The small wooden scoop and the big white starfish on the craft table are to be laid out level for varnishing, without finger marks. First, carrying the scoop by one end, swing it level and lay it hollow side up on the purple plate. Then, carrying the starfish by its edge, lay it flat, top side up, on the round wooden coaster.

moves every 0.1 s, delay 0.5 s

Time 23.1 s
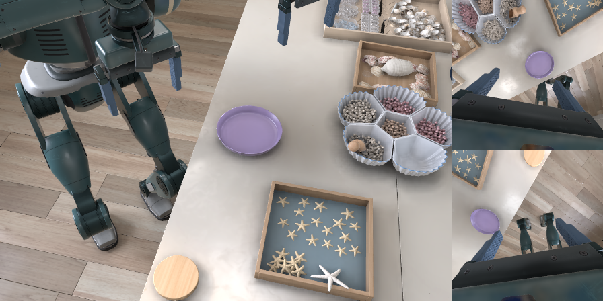C550 R465623382500600500415500447110e392580366 L541621428500600501416501446110e521574500

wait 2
L502499501499500500500
L505498503498499500500
L508498506497499500500e499501508
L511497508497498500500e498501510
L514496510496498500500e498503513
L517496513494497500500e499505516
L520496515493497500500e498506519
L522497517492497500500e498508520
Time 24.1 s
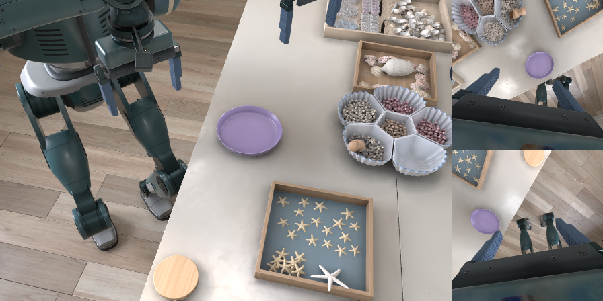C550 R465623382500600500415500447110e392580366 L542621429500600499416500446110e521574501

L523498518491497500500e499511521
L524499520491497500500e499513522
L526501522490497500500e499515523
L526505522489498501500e499518523
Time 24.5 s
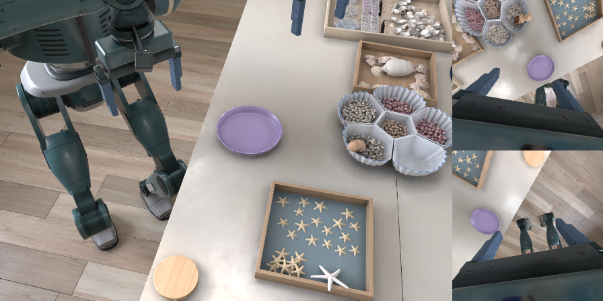C550 R465623382500600500415500447110e392580366 L548619434500600491418495443110e520576507

L525508521489498501500e500520521
L525511520488499500500e500523520
L524514518488499500500e501526518
L524517514488500500500e503527514
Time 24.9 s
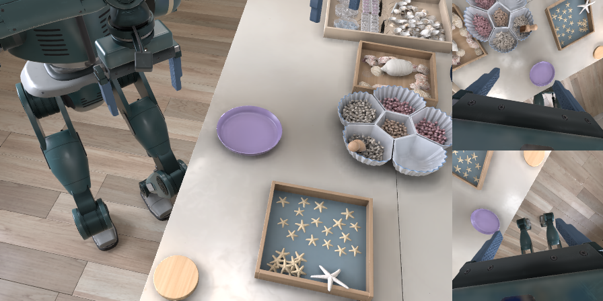C550 R465623382500600500415500447110e392580366 L559619442501598478421487441110e520580516

L522521509488501500500e504529511
L520524504489502499500e506531507
L518525499489504499500e506530503
L517527495490505499500e508530498
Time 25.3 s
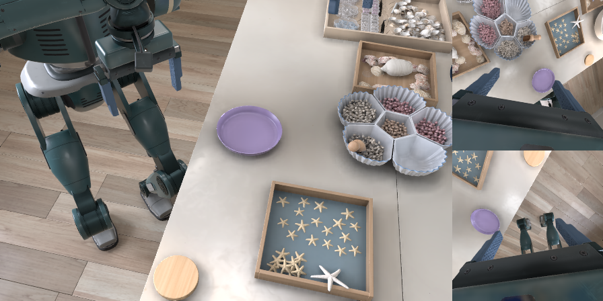C550 R465623382500600500415500447110e392580365 L569622451500592461422476442110e520589525

L515529493492506498500e509530495
L512529490495508497500e510527491
L508529487497510497500e512523485
L506528483499512497500e512522481
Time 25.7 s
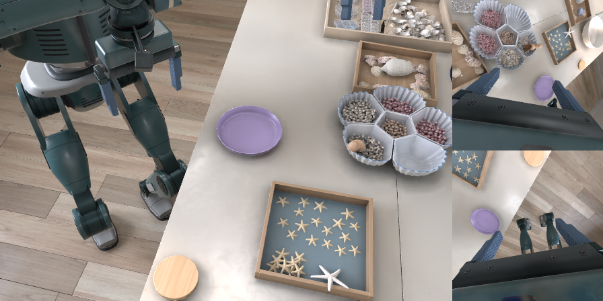C550 R465623382500600500415500447110e392580366 L578631454500584446421467449110e521602530

Re500500500 L505525479500512496500e512517478
L503520476500513495500e512513476
L502515472500515493500e512508473
L502512471502515492500e512504472
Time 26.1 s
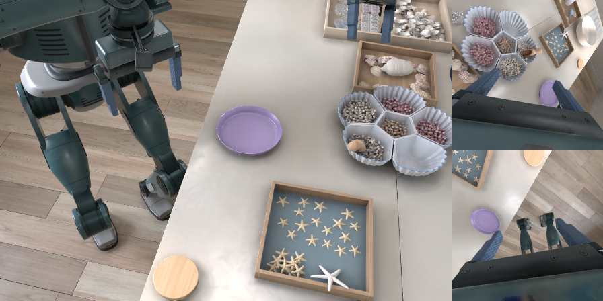C550 R465623382500600500415500447110e392580366 L584644451495578437415464462110e525614528

L502506472502514491500e511499472
L500502471503516490500e510495471
Re501500500 L497501469504518490500e508491467
Re500500500 L493502467506520491500e507489463
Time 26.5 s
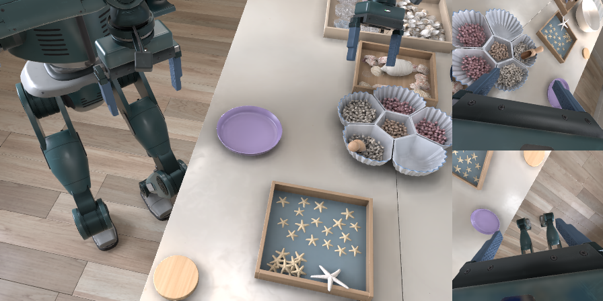C550 R465623382500600500415500447110e392580365 L586653442488578438407469479110e530622519

L489503467508521492500e505488459
L486501468509522492500e504485457
L485498472509522492500e501483460
L487495476509520492500e499482462
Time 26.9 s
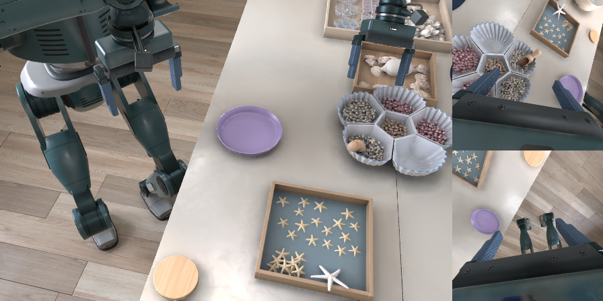C550 R465623382500600500415500447110e392580366 L586656430485582445402482501110e534622507

L489491480509518492500e496482467
L491488484508516493500e495482470
L493487487507514493500e494483474
L496487489506512493500e494485477
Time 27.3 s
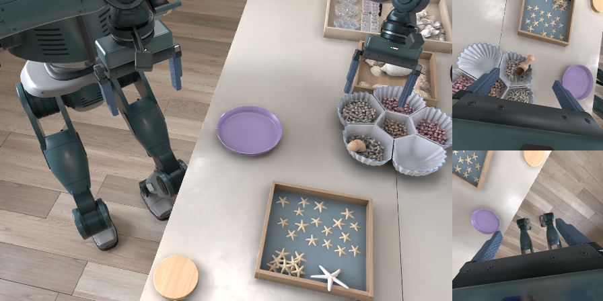C550 R465623382500600500415500447110e392580365 L581657416479589460405491530110e537616490

L497486492505510494500e494485481
L497487494504508495500
L498489495504507496500
L499492496503505497500
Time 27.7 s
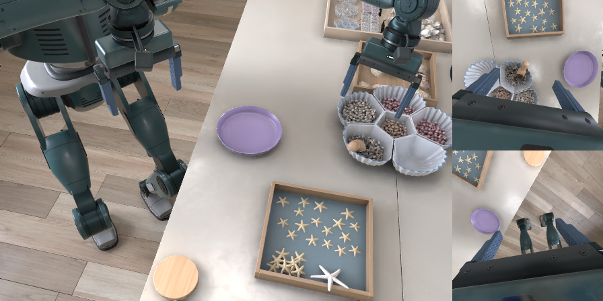C550 R465623382500600500415500447110e392580365 L577653408481595477415496553110e535609475

L499496498
L499498500
L500499500500500500500
hold
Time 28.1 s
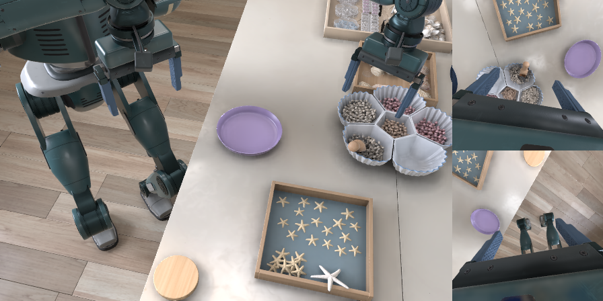C550 R465623382500600500415500447110e392580365 L576647405486598486424498565110e533603468

hold
hold
R500503500 L500503500
R500509500e500509500 L500510500e500507500
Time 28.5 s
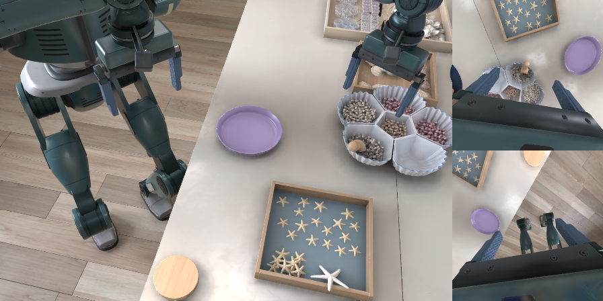C550 R465623382500600500415500447110e392580365 L575645404488599489426498567110e532601465

R500517500e500517500 L500518500e499515500
R500524500e500523500 L500524500e500522500
R500526500e500524499 L500526500e501524501
R500525500e500523499 L500525500e501523501
R500521500e500521500 L500521500e500521500
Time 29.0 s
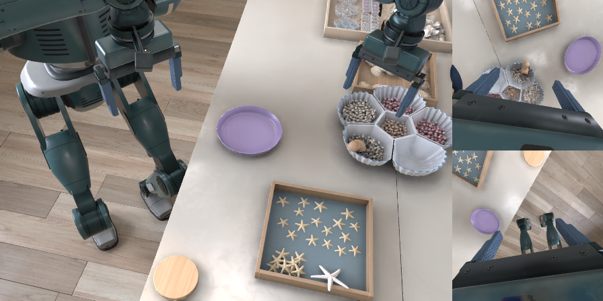C550 R465623382500600500415500447110e392580365 L575646404488599489426498567110e532602465

R500520500e500521500 L500520500e500521500
R500520500e500521500 L500520500e500521500
R500519500e500519501 L500519500e500520500
R500515500e500518502 L500514500e499518498
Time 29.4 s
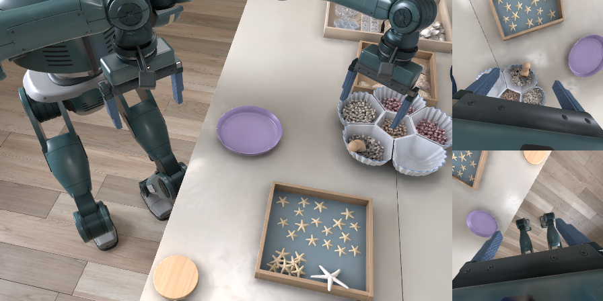C550 R465633382500600500415500447110e392589365 L575655404488599489426498567110e532610465

Re500511502 L500507500e499510498
hold
hold
hold
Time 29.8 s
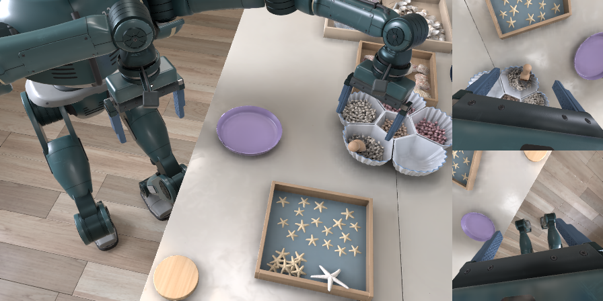C550 R465642382500600500415500447110e392598365 L576664404488599489426498567110e532619465

hold
L499508500500500500460
L498515499500500500460
L498520498500499500460
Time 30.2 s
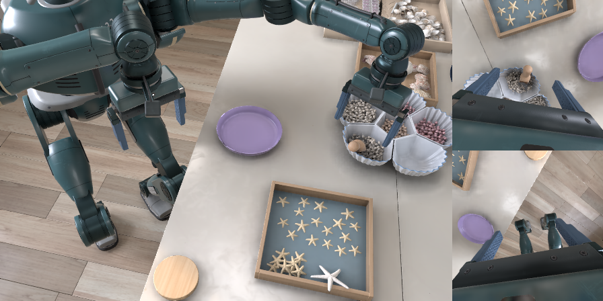C550 R465645382500600500415500447110e392603366 L575668404488599489426498567110e531623465

L498521498500499500460
L498521498500500500460
L498519498500500500460
L499515498
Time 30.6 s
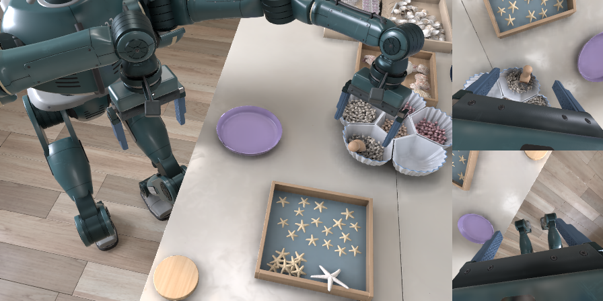C550 R465645382500600500415500447110e392603366 L575669404488599489426498567109e532624465

L499511499
L499507499
hold
hold
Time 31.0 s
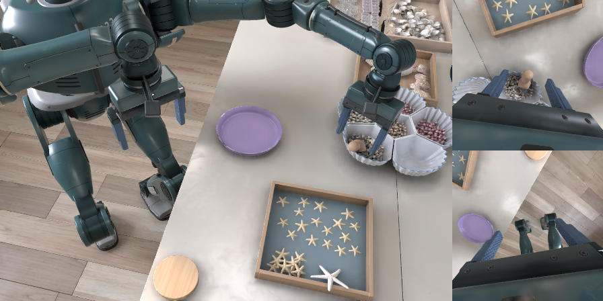C550 R465646382500600500415500447110e392603366 L574678403488599489425498567072e533627467

hold
L500499500500500500497
hold
L500500500500500500497
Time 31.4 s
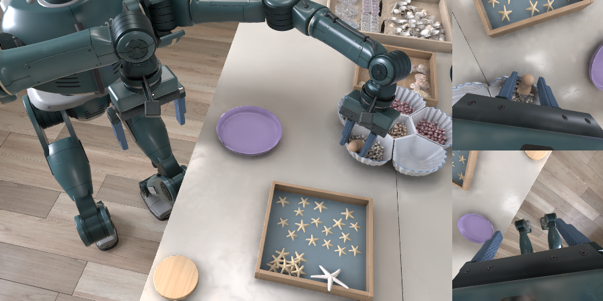C550 R465646382500600500415500447110e392603366 L574683403488599489425498566042e534630467

L500500500500500500497
L500500500500500500497
L500500500500500500497
L500500500500500500497
L500500500500500500497
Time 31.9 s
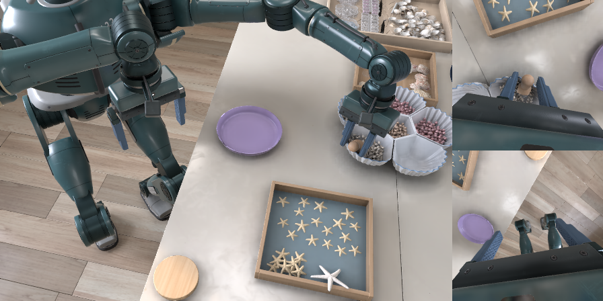C550 R465646382500600500415500447110e392603366 L574683403488599489425498566037e534630467

L500500500500500500497
L500500500500500500497
L500501500500500500497
L500501500500500500497
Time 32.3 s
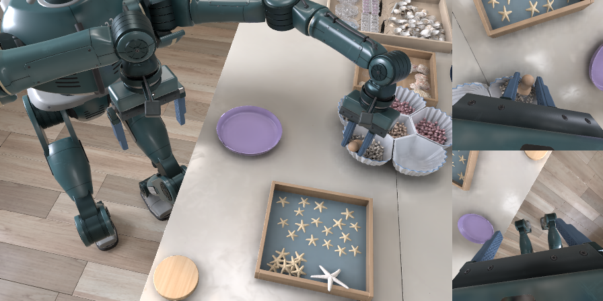C550 R465646382500600500415500447110e392603366 L574683403488599489425498566031e534630467

L500500500500500500497
L500500500500500500497
hold
L500500500500500500497
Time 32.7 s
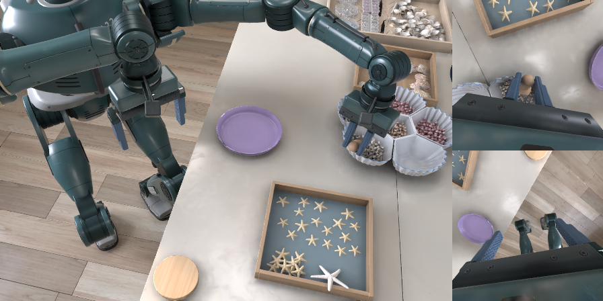C550 R465646382500600500415500447110e392603366 L574683403488599489425498566025e534630467

hold
L500500501500500500497
hold
hold
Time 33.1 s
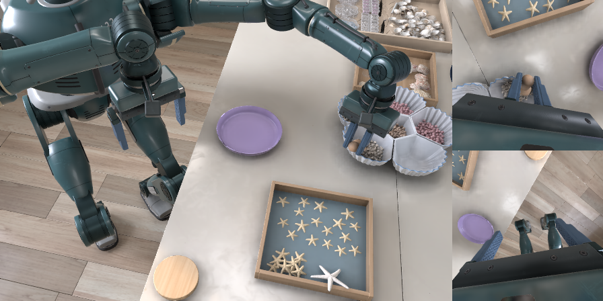C550 R465646382500600500415500447110e392603366 L574683403488599489425498566023e534630467

hold
hold
hold
hold
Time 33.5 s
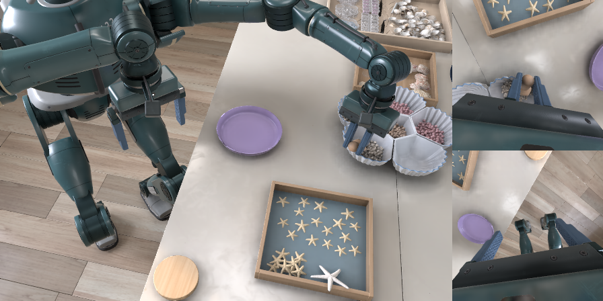C550 R465646382500600500415500447110e392603366 L574683403488599489425498566023e534630468

R489500495 L498489498
R477500490 L496478496
R471500487 L492466494500500499500
R474500489 L488463495502499498500e495480497
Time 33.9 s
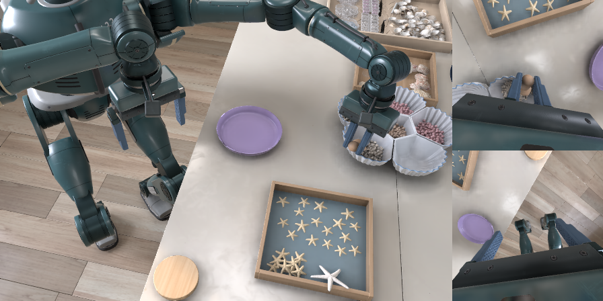C550 R465646382500600500415500447110e392603366 L574683403488599489425498566023e534630468

R485500494 L476473502506498496500e497479510
R494500498 L463486509510496493500
L456499516513494490500
L454505518514494489500
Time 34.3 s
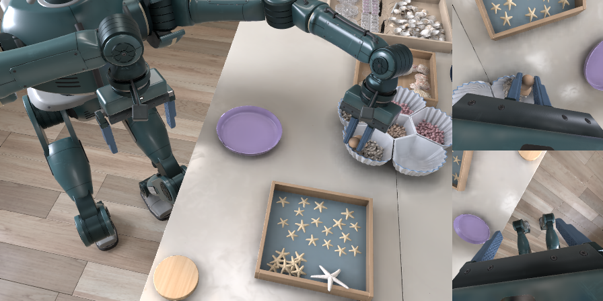C550 R459646379500600500415500447110e388603363 L573677402488599489425498566023e533628467

L452509520515494489500
L452510521515494490500e497490501
L452510520515493490500e495488494
L451510519515493490500e493488487
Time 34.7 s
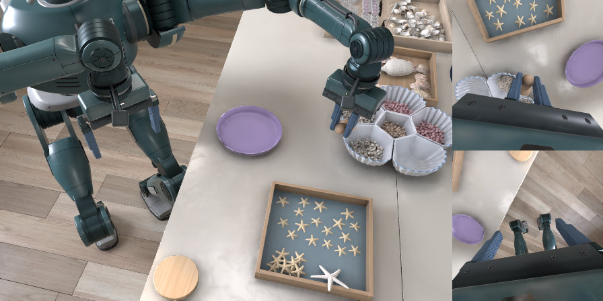C550 R453646377500600500415500447110e381604361 L561667403496600498422498563023e532620471

L453514518514494491500
L455520517512495492500
L461526515509497494500
L468530512506498496500
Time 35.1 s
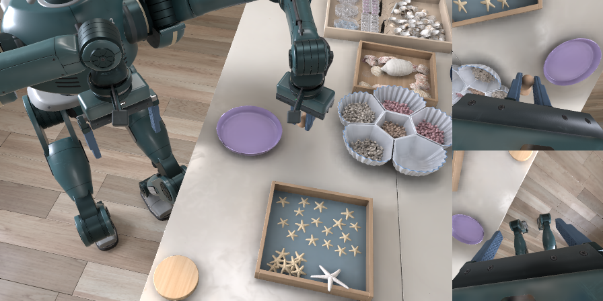C550 R453646377500600500415500447110e381604361 L541670411512597520417499556023e532616476

L476528508504498498500
L482522506503499499500
L489513503
hold
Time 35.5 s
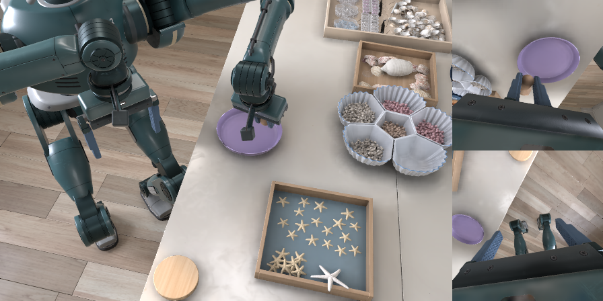C550 R453646377500600500415500447110e381604361 L521677419522590538413501549023e529613470

hold
hold
hold
L500507500e499500498
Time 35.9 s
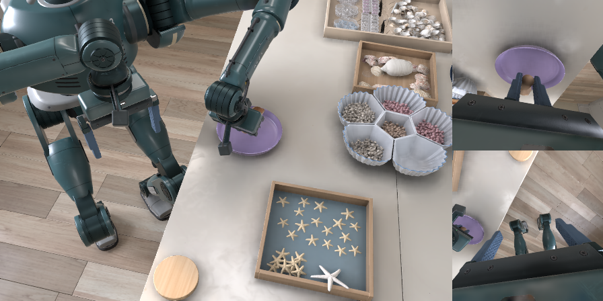C550 R453646377500600500415500447110e381604361 L512687422525586544412501547023e529616463

L499515500500500501500
L498516500
L499513500
L499510500
L500508500
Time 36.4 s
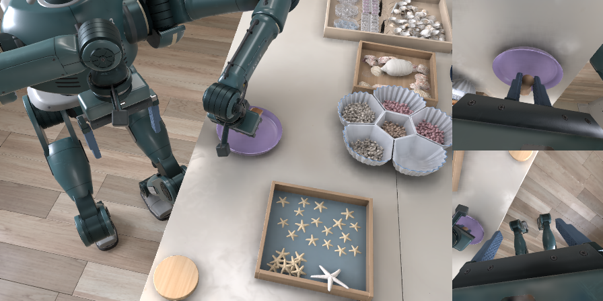C550 R453646377500600500415500447110e381604361 L511688422524587544412501547023e529616463

L500506500
L500505500500500501513
hold
hold
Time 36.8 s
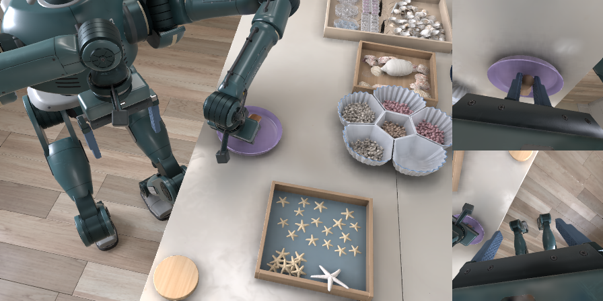C550 R453646377500600500415500447110e381604361 L511694422524587544412500547023e529618461

hold
hold
hold
hold
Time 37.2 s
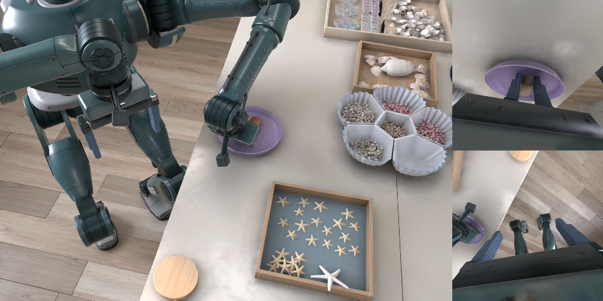C550 R453646377500600500415500447110e381604361 L511696422523587544412499547029e529620460

hold
hold
hold
hold
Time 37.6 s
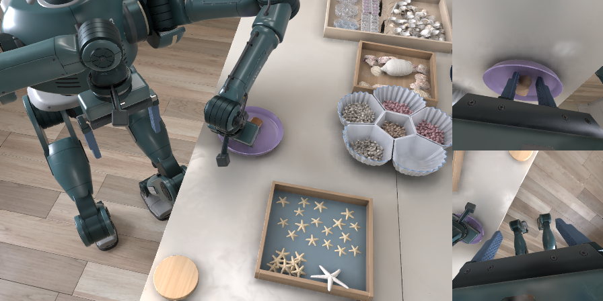C550 R453646377500600500415500447110e381604361 L511696422523587544412499547036e529620461

hold
hold
R485500493 L499489497
R469500486 L497476494
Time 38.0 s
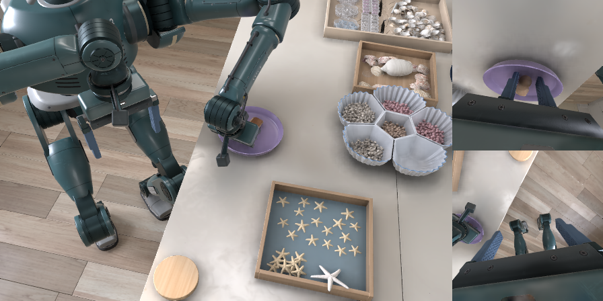C550 R453646377500600500415500447110e381604361 L511696422523587544412499547036e529620461

R457500481e457503491 L496463490e494482499
R454500480e453505493 L498459485497500500496e492480500
R453500480e452508495 L506463473490500501500e495484503
R452500479e452511497 L513470461484500501496e497490504
R452499479e453512500 L519478453479499502500e499496504
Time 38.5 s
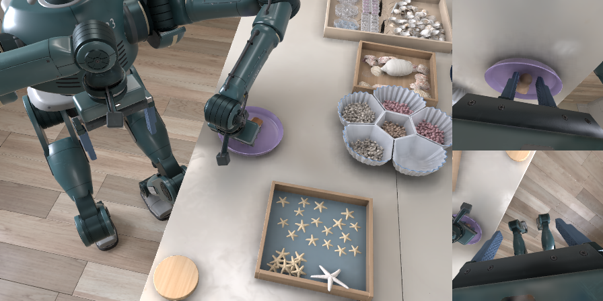C550 R450646375500600500415500447110e378604360 L511694421523587544412499547036e529619461

R453500480e456514503 L521484450477499502496e501500503
R457500482e460514505 L524487447475499502500e502503502
R464500485e468512506 L523490447475499502496e503506500
R478500490 L524493445474499502500e504509499
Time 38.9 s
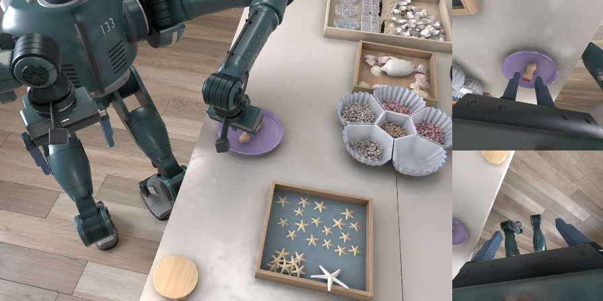C550 R430646367501600500415501447110e359607357 L512678412522591535412503547029e526612461

R492500496 L524495445474499502500e504512497
L525498445474499503500e504514496
L524501446474499503497e504517494
L524503445474498502500e503519492
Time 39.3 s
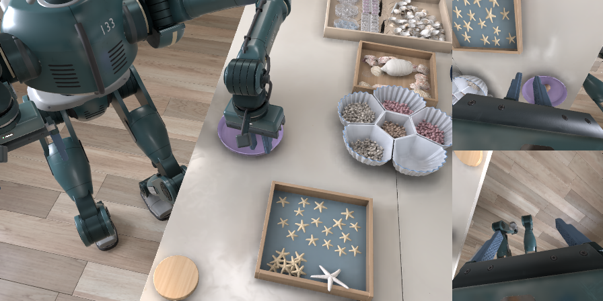C550 R411646358501600500415501447110e340613357 L521671391519598504411516542021e526612462

L523506446475499502500e502522489
L523509447476499502500e501526485
L521513449477499502500e498526481
L517519454481499502500
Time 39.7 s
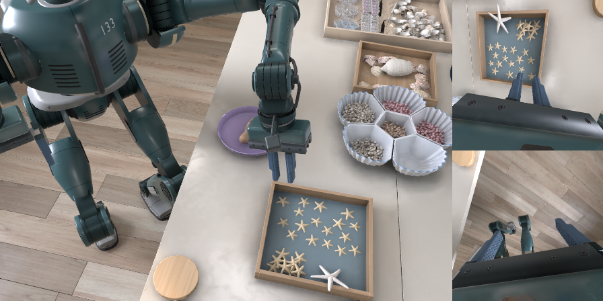C550 R407646357500600500415500447110e335615358 L531669368516594468409526533018e528616461

L513522461486499501500
L510521468490499501500
L507517476492500500500
L503510487
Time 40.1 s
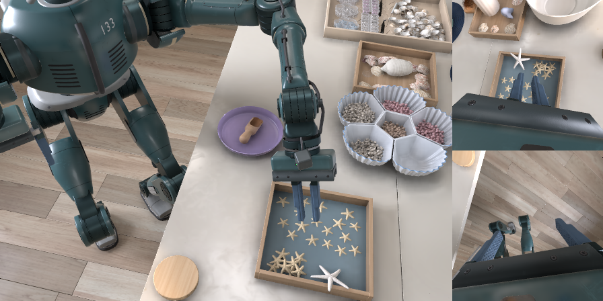C550 R407646357500600500415500447110e335614358 L541671346514578439408533520018e528625455

L501505495
hold
hold
hold
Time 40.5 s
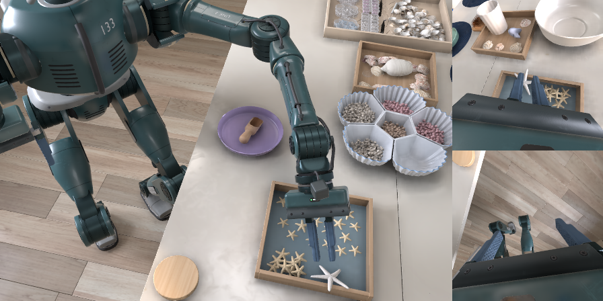C550 R407646357500600500415500447110e335614358 L546679330513565425407534513018e525636446

L501509494
L502516488
L501518486
L502513488
L502509490
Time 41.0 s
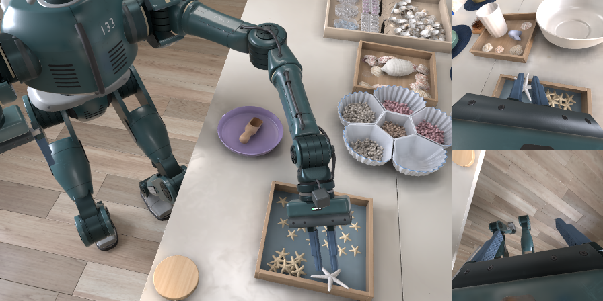C550 R407646357500600500415500447110e335614358 L547681328514563424407535513018e524639443

L502507492
L501504495
hold
L500500500
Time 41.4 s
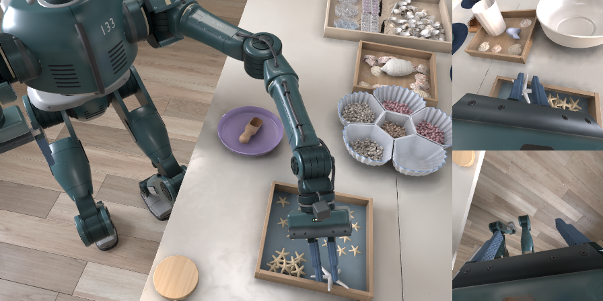C550 R407646357500600500415500447110e335614358 L548686324514563424407535513018e520643438

hold
L500500500500500500497
L500500500
L500500500500500500497
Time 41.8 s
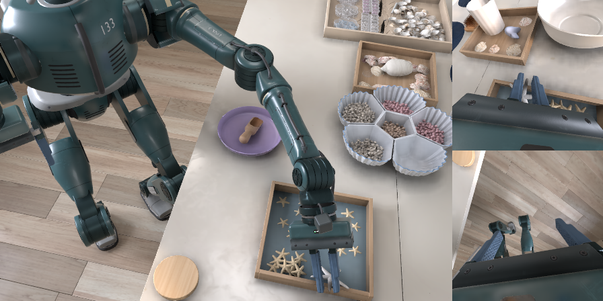C550 R407646357500600500415500447110e335614358 L548689321514563424407535513018e515647433

hold
L500500500500500500497
hold
L500500500500500500497
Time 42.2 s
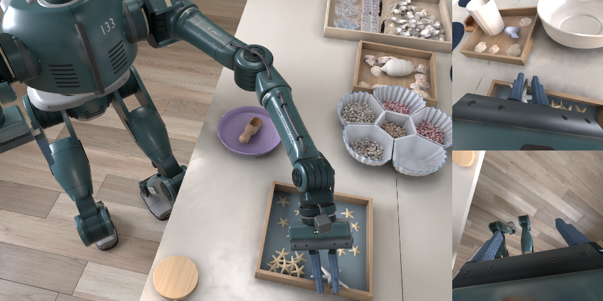C550 R407646357500600500415500447110e335614358 L548689321514563424407535513015e515647433

hold
hold
hold
L500490503
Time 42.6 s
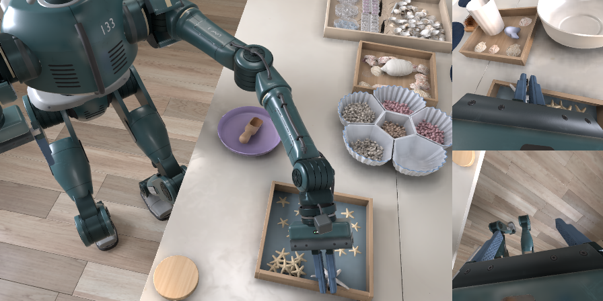C550 R407646357500600500415500447110e335614358 L548690321514563424407535513007e515647433

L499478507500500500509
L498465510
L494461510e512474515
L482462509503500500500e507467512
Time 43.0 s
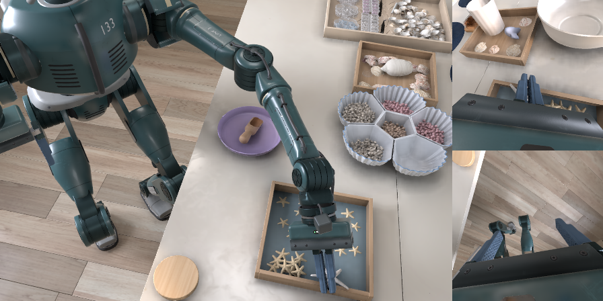C550 R407646357500600500415500447110e335614358 L548689321514563424407535513004e515647433

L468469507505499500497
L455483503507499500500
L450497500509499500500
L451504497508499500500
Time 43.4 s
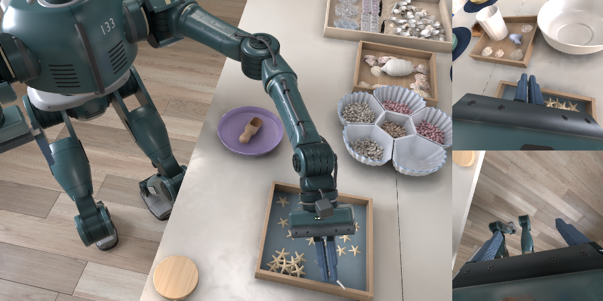C550 R407646357500600500415500447110e335614358 L548679324514563424407535512005e519642437

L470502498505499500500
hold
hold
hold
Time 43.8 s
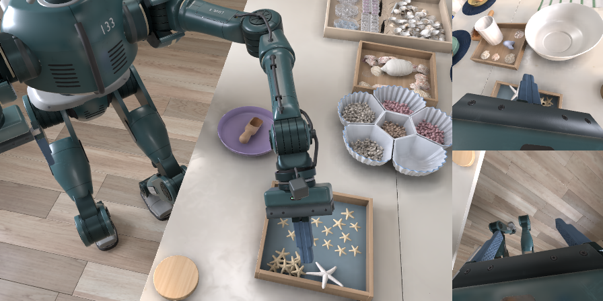C550 R407646357500600500415500447110e335614358 L533669326515569429407534514000e520629440

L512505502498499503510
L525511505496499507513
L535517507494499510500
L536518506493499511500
